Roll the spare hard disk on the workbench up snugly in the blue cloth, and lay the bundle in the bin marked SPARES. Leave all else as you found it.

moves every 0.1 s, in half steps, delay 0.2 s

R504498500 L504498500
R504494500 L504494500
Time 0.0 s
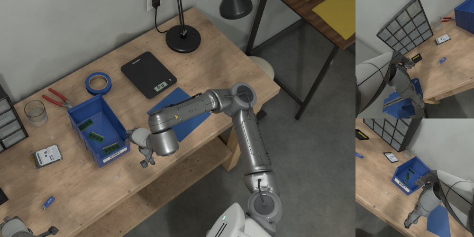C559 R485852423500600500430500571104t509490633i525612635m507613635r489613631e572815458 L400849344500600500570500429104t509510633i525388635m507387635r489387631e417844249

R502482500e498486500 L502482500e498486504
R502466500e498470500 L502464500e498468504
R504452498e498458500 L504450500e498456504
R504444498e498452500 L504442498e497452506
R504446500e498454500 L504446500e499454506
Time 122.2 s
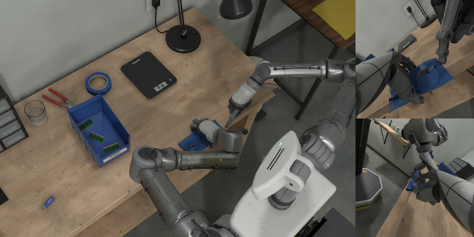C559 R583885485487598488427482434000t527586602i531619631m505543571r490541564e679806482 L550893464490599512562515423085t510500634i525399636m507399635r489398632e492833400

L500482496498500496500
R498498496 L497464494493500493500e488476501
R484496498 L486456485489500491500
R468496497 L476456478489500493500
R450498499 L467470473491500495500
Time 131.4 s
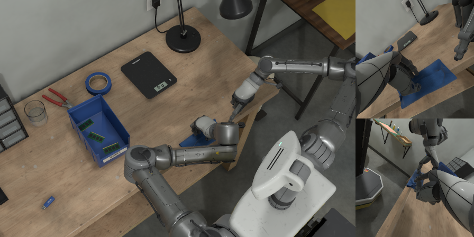C559 R586884490487598488427482434000t527586602i531619631m505543571r490541564e680804481 L549886462497600504563505422031t515473634i525425636m507425635r489425631e487829399

L502498498504500504500t498511500i500489500m500490500r500490500
L504496500t498510500i500489500m500490500r500490500
L504496500504500502500t498510500i500489500m500489500r500489500
L504498500504500504500t498510500i500490500m500489500r500489500
L504498498t499509500i500492500m500491500r500491500
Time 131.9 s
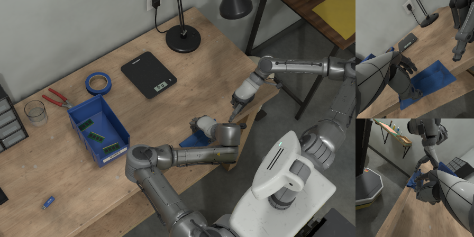C559 R586884490487598488427482434000t527586602i531619631m505543571r490541564e680804481 L549886463495600507562509422066t512490634i525407636m507408635r489407631e489829400

L504498500502500502500
L504498500504500502500
L504498498504500504500
L502498498504500504500
L502498500
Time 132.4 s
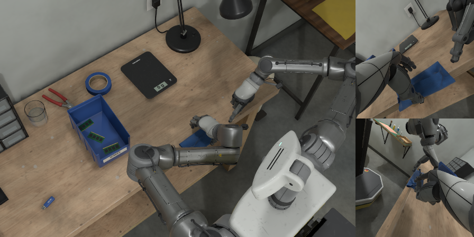C559 R586884490487598488427482434000t527586602i531619631m505543571r490541564e680804481 L550886464492599510562513423083t510499634i525400636m507399635r489398631e490829401

L502498500502500502500
hold
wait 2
R498498496
R491500489
R482502480
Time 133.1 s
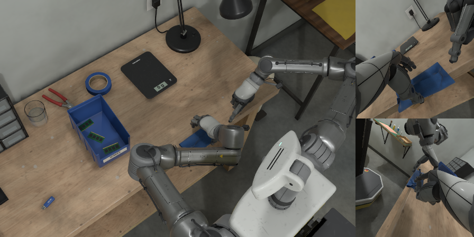C559 R586884490487598488427482434000t527586602i531619631m505543571r490541564e680804481 L551886464491599512562515423083t510499634i525400636m507399635r489398631e491829401

R475506474 L500502496502500502500
R473506473 L500508496504500504500e506500503
R473506473 L502516496507500505500e511504505
R473506473 L502522496509500507500e510510503
R473508475 L502526496511500507500e514516503
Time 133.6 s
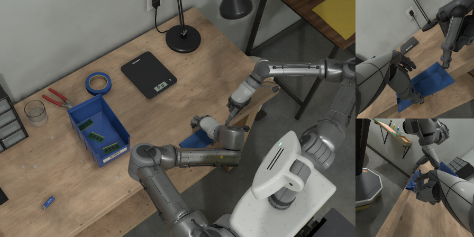C559 R581886486487598488427483434000t527586602i531619631m505543571r490541564e678807483 L551887464489598514562518423083t510499634i525400636m507399635r489398631e492830402

R475510476 L500526496513500507500e512516501
R480512480 L502524496511500507500
R482514482 L502520496509500507500
R484516484 L502514496507500505500
R484514486 L500510496506500503500
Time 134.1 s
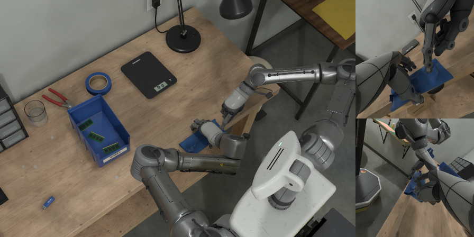C559 R574889480487598488427483434000t527586602i531619631m505543571r490541564e675812484 L551894464483596522560528425083t510499634i525400636m507399635r489398631e495834402

R491508489
hold
R500498496
hold
R500498498 Lt500501500m500502500r500502500
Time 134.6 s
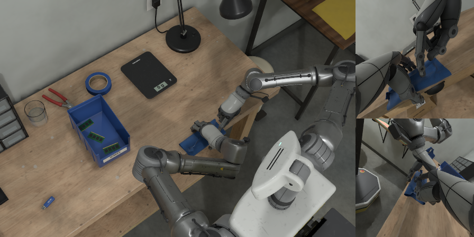C559 R572891478487598488427483434000t527586602i531619631m505543571r490541564e674814485 L551896464480595525559532426083t510499634i525400636m507399635r489398631e495835402

R500504498 Lt500498500i500503500m500504500r500504500
R500512498e494508503
R500512496e494508503
R502508496e492506503 Lt500498500
R502506496 Lt500501500r500502500
R502504496 Lt500496500i500502500m500502500r500505500
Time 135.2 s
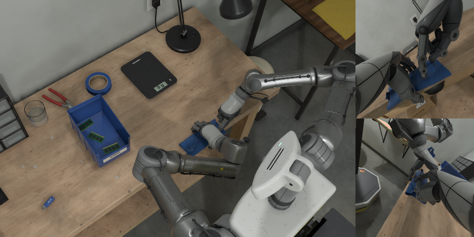C559 R572894478487598488427482434000t527586602i531619631m505543571r490541564e673815485 L551896464480595525559532426078t511497634i525402636m507403635r489402631e495835402

R502504496 Lt500500499i500501500m499500500r500499500
R500502496 Lt500501500i500499500m500501500r500499500
R500504496 Lt500496500i500503500m500503500r500503500
R502504496i501500500 Lt500499500i500500499m500499500r500499500
Li500499500
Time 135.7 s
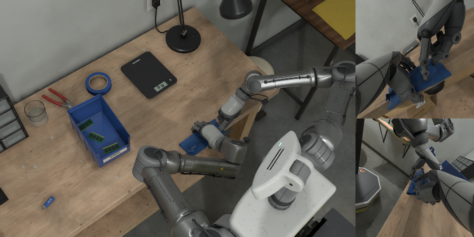C559 R572895478487598488427482434000t527586602i531619631m505543571r490541564e673816485 L551896464480595525559532426077t511497634i525403636m506404635r489404631e495835402

Li500498500
Ri500499500
hold
R500500496
R500502496i499499500
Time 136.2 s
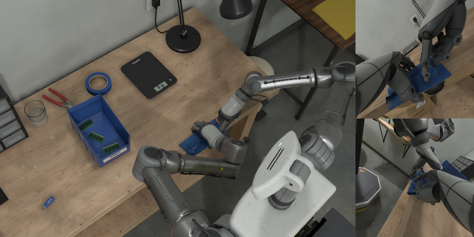C559 R573896477487598488427482434000t527586602i532619631m505543571r490541564e673816485 L551896464480595525559532426076t511495634i525403636m506403635r489403631e495835402

R500504496
hold
hold
hold
hold
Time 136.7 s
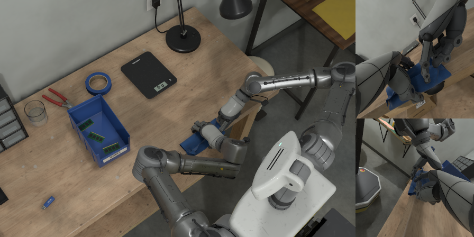C559 R573897477487598488427482434000t527586602i531619631m505543571r490541564e673816485 L551896464480595525559532426076t511495634i525403636m506403635r489403631e495835402

L500498498t501494500i500505500m500504500r500504500
hold
Lt501494500i500505500m500504500r500504500
Li500503500m500504500r500504500
Lr500504500
Lr500504500
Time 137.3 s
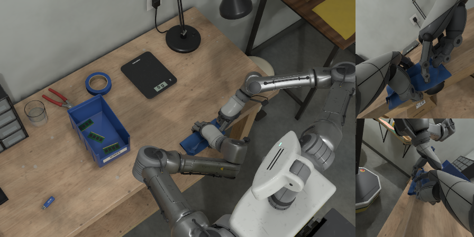C559 R573897477487598488427482434000t527586602i531619631m505543571r490541564e673816485 L551896464480595525559532426066t512491634i525408635m506408635r489408631e496835402

Lr500503500
hold
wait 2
Ri499499501
hold
R502490498
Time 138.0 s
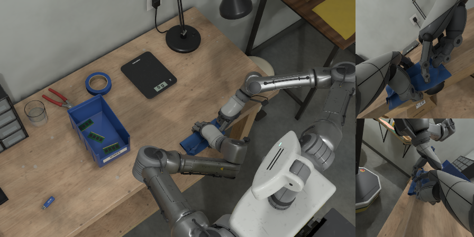C559 R573897477487598488427482434000t527586602i531619631m505543571r490541564e673816485 L551896464480595525559532426065t512491634i525409635m506410635r489410631e496835402

R502476498
R513462505i501500500
R530452519
R552452535
R567458547
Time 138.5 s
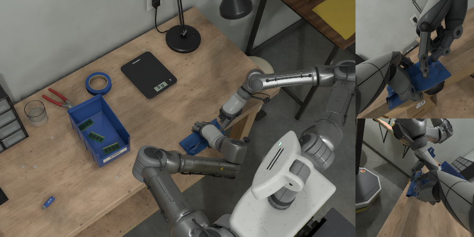C559 R576890479487598489427483434000t527586602i531618632m505543571r490541564e676811484 L551896464481595525559532426065t512491634i525409635m506410635r489411631e495835402

R576462554
R576464556 L500494498498500498500
R565468548 L498490498494500497500
R550476533 L498488498491500493500
R530486519 L498486500489500491500
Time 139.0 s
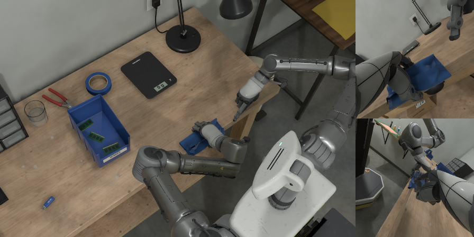C559 R593880493486598489427482434000t527586602i531618632m505543571r490541564e684799478 L551895464482595524560530426065t512491634i525409635m506410635r489411631e495834402

R513492507 L498484500487500489500
L496480500485500489500e488482499
L496480500485500488500e488482499
L494478505485500489500
L493480507487500489500
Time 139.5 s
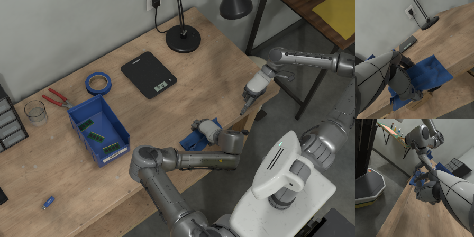C559 R597879496487598488427482434000t527586602i531618632m505543571r490541564e685797477 L550892464491599512562515423063t512489634i525410636m506410635r489412631e491831401

R500498498 L489480511489500491500
L484482516491500493500
L480482520493500495500
L478482520496500496500
L482482518498500496500
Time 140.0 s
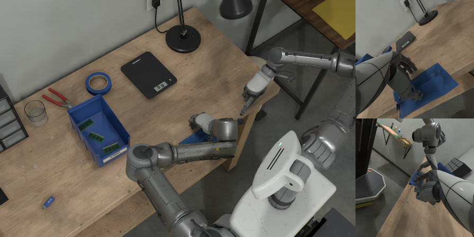C559 R597879496487598488427482434000t527586602i531618632m505543571r490541564e685797477 L547887468498600502563503422062t512488634i525410636m506410635r489412631e488828400

L485486514
L489490509500500498500
hold
hold
hold
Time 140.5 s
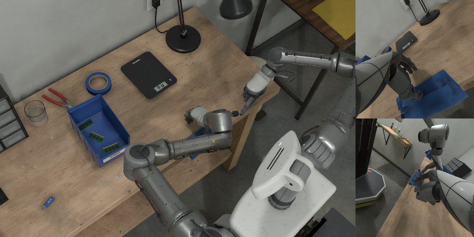C559 R597879496487598488427482434000t527586602i531618632m505543571r490541564e685797477 L544885472501600500563500422062t512488634i525410636m506410635r489412631e487826400

L507498487t501497500i500503500m500504500r500503500e502494504
Re494500505 L512498477502500502500t501495500i500505500m500505500r500505500
L519500466502500504500i500505500m500505500
L522502460502500504500t501496500i500505500m500505500
L522510460502500502500t500499500i500501500m500501500
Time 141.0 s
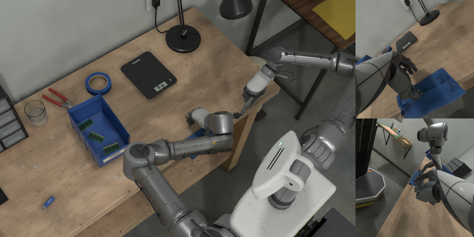C559 R597879496487598488427482434000t527586602i531618632m505543571r490541564e684796478 L546885468499600501563502422054t513484634i525414636m506415635r489416631e487826400

L517514468502500502500t500492499i500504499m500502499
L510520481t500498500i500502500m500501500
L503518492t500496500i500503500m500502500
L500516498t500502500i500499500m500500501
L500510498i500499500
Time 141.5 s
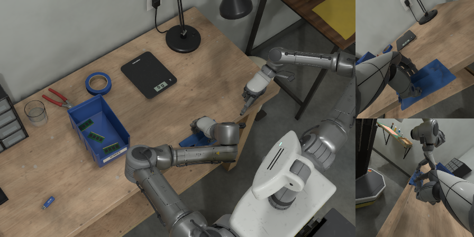C559 R597879496487598488427482434000t527586602i531618632m505543571r490541564e684796478 L550889462498600503563504422045t514479634i525419635m506418635r489417631e488830399

Lt500502500
hold
Lm500500499
hold
Lt500499501i500501500m500502500r500502500
L500500496t501495500i500505500m500506500r500505500
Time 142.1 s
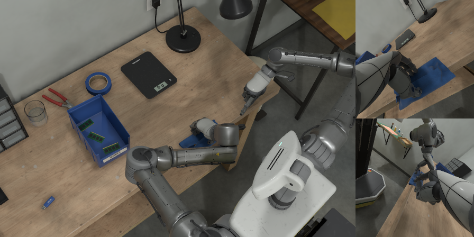C559 R597879496487598488427482434000t527586602i531618632m505543571r490541564e684796478 L550890462498600503563503422047t513481634i525418635m506418635r489417631e488831399

L502500496t501492500i500508500m500509500r500508500
L502500496t502489500i500511500r500510500
L502500496t501496500i500505500m500504500r500505500
L501500494t501497500i500505500m500504500r500504500
Lt500498499m501500500r500504500
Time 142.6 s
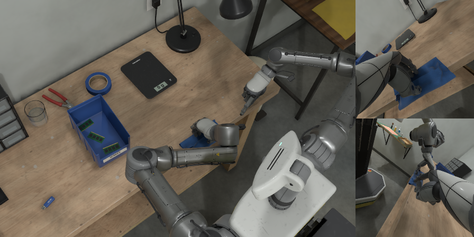C559 R597879496487598488427482434000t527586602i531618632m505543571r490541564e684796478 L550890462498600503563503422029t515472634i525427636m506427635r489427631e488831399

L501500494t501490497i499507498m500502499r500505500
L503500494t501483496i499510497m500504499r499504500
Lt501483495i499510497
Lt500489497m500504499r500502500
Lt499498500i500502500r500503500
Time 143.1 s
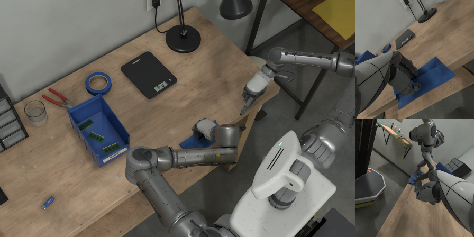C559 R597879496487598488427482434000t527586602i531618632m505543571r490541564e684796478 L551890461498600503563503422009t517459631i524436633m506431634r489433631e489831399

Lt498504502i500499501m500501500r500503500
Lt498506502i500498501m500500501r500503500
Lt498506502i500498501
Lt498505502i500498501r500502500
Lt499504502
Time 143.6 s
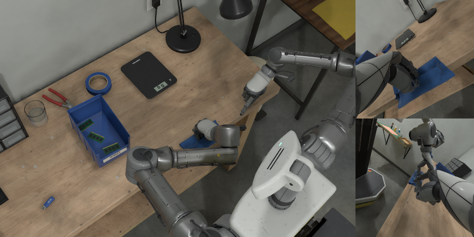C559 R597879496487598488427482434000t527586602i531618632m505543571r490541564e684796478 L551890461498600503563503422006t517458631i524438634m506434634r488437631e489831399

hold
Lt499503501m500500501r500501500
L500498498
L500490498i501499501
L500480498r500501500e501486506
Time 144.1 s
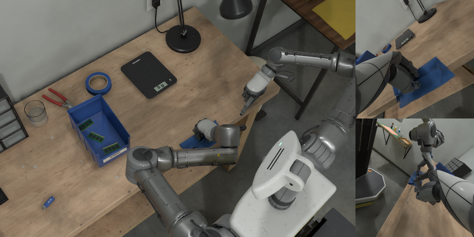C559 R597879496487598488427482434000t527586602i531618632m505543571r490541564e684796478 L551890461498600503563503422012t516463634i524436634m506434635r488439631e489831399

L500474496e499482506
L500474496t499504500i500495500m500496500r500492500
L500484498t499505500r500492500
Li500496500r500492500
hold
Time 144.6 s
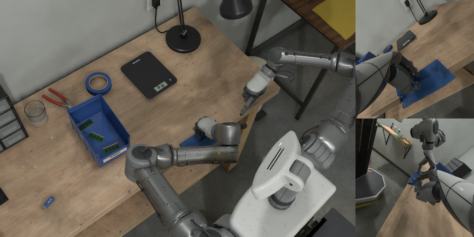C559 R597879496487598488427482434000t527586602i531618632m505543571r490541564e684796477 L551885461498600503562503422018t516466634i525433635m506432635r488435631e488828400

L500498496
Lt498511500i499495500m500495499r500495500
Lt498514500i498492501m500495500r501493501
Lt498512500i498491501m500491502r501491502
Li499491501m500491502r500491501
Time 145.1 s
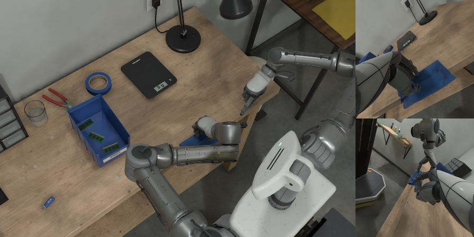C559 R597879496487598488427482434000t527586602i531618632m505543571r490541564e684796477 L551885461498600503563503422031t514475634i524427635m506427635r489427631e488828400

Li500491501m500491502r500491501
Lt500501500i501491500m500491501r500491501
Li501491500m500492501r500491500
Li501491500m500492500r500491500
Li500491500m500493500r500491500
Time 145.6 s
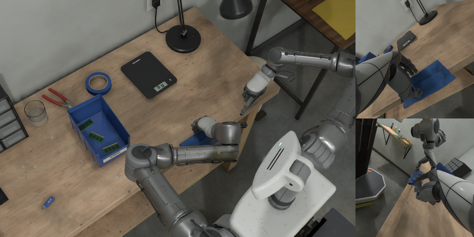C559 R597879496487598488427482434000t527586602i531618632m505543571r490541564e684796477 L551885461498600503563503422055t513484634i524412637m506413638r489412634e488828400

Li500492499m500493499r500491500
Li500493499m500493499r500491499
Lm500493499r500493499
Lm500493499r500493498
L502498496502500500500m500496500r500497499
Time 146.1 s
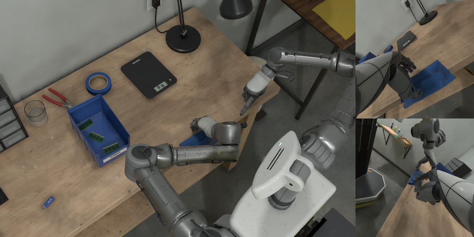C559 R597879496487598488427482434000t527586602i531618632m505543571r490541564e684796477 L551885461498600503563503422068t513484634i524399636m507401637r489397633e488828400

L505496493504500504500m500496499r500497499
L513496489509500507500m500497499
L520498484513500511500m500497499
L524502481517500512500m500497499
L522512482520500514500m500498500
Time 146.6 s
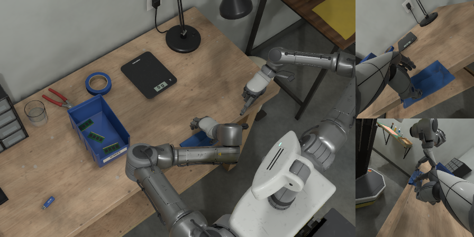C559 R597879496487598488427482434000t527586602i531618632m505543571r490541564e684796477 L552885460495600507562509422072t513484634i524398636m507393636r489391631e490829401

L516524484520500516500
L509530489518500514500e529516509
L503528494515500511500e523510508
L498520500509500507500
L493510507
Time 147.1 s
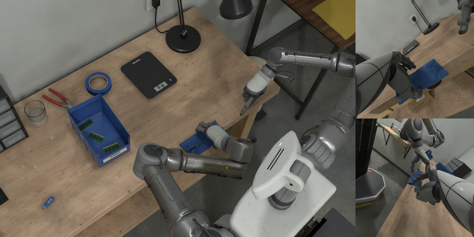C559 R597879496487598488427482434000t527586602i531618632m505543571r490541564e684796478 L556890458482596523560529425073t513484634i524398636m507391635r489391631e497832404

L489502509
L491498507
L493498507
L492498505502500500500
hold
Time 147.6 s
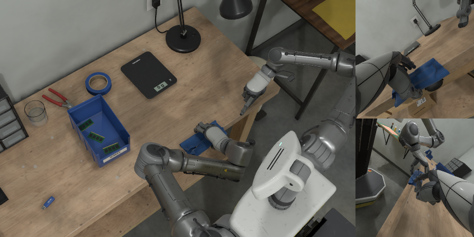C559 R597879496487598488427482434000t527586602i531618632m505543571r490541564e684796477 L554892460480595525559532426073t513484634i524398636m507391635r489391631e497832404

R497498494 L500500498
R487500487 L502502496504500502500
R471504477 L503504494507500505500
R456508466 L503508492511500509500
R446508459 L503512494513500511500
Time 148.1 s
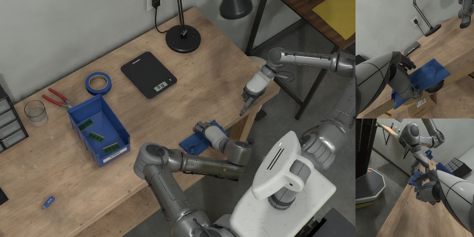C559 R595879495487598488427482434000t527586602i531618632m505543571r490541564e684797478 L553892461479594527559534427073t513484634i524398636m507391635r489391631e497833404

R443510456 L502516498515500512500
R443510456 L498516500517500512500
R445510457 L494514505517500512500e516528494
R448512461 L493512507513500511500e511530491
R457518468 L493510507509500507500e505526491
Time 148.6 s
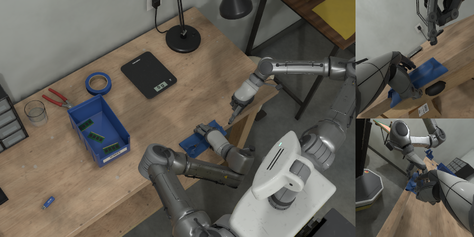C559 R582882485487599488427483434000t527586602i531618632m505543571r490541564e679805482 L553896461470587538555549432073t513484634i524398636m507391635r489391631e502837404

R469520477 L491504507507500505500e499518492
R478520482 L491502507506500503500e497518490
R485516488 L491500507e497514492
R491510493 L494500503502500502500e500508496
L498498500
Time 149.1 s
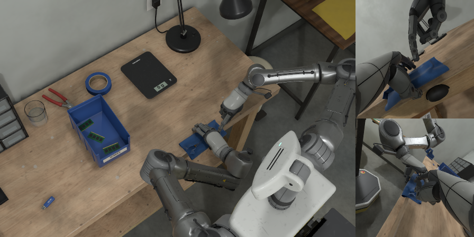C559 R573887479487598488427483434000t527586602i531618632m505543571r490541564e674812485 L551898464465582544552557436073t513484634i524398636m507391635r489391631e502843402

hold
R502498496
R502500496
R502506496 Le502510496
R500514496
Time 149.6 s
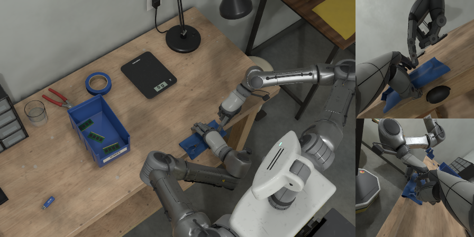C559 R572888478487598488427482434000t527586602i531618632m505543571r490541564e674812485 L550898464464582545551557436073t513484634i524398636m507391635r489391631e502843401

R500520496 L500500496502500500500e499518490
R502522496 Le499522488
R504518496 L502498496502500502500e501522488
R503512494 Le501518490
R501508494 Le501518490
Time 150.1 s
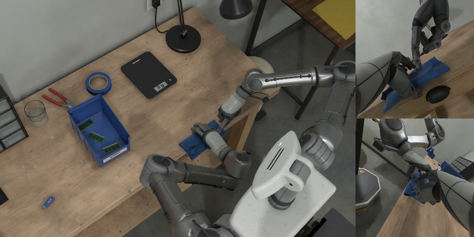C559 R573893478487598488427482434000t527586602i531618632m505543571r490541564e674815485 L550898464464582545552558437073t513484634i524398636m507391635r489391631e502847399

R501506494 L500500498
R501506494i500501499 L498500498502500500500
R503506494
R503506494 L500498496502500502500
R501504494
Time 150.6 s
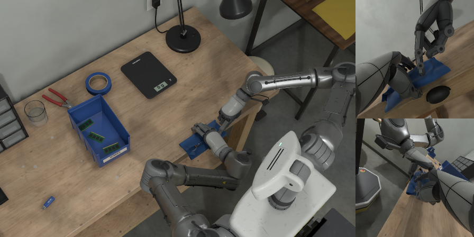C559 R573896477487598488427482434000t527586602i531619631m505543571r490541564e674816484 L550898464464581546551559437073t513484634i524398636m507391635r489391631e502850397

hold
hold
Ri499499501
hold
R502500496 L500500498502500500500e501510494
